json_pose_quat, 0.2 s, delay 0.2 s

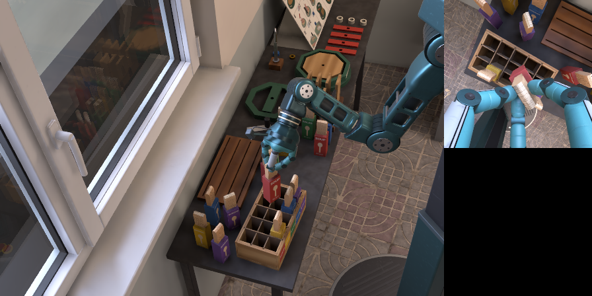R 247 377 287, 5 25 -97, 65 -74 -16, 11, tips 0 -10 149, 20 11 152, -8 5 150. Base. Camera -703 859 1527, 64 -23 -73, -42 -90 -9
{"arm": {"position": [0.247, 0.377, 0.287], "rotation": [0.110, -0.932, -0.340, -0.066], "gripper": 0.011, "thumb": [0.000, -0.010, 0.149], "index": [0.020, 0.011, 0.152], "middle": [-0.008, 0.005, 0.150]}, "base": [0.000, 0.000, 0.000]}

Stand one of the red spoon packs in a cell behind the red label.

{"arm": {"position": [0.163, 0.452, 0.287], "rotation": [0.123, -0.840, -0.527, -0.037], "gripper": 0.000, "thumb": [0.000, -0.004, 0.146], "index": [0.002, 0.001, 0.143], "middle": [0.003, -0.002, 0.143]}}
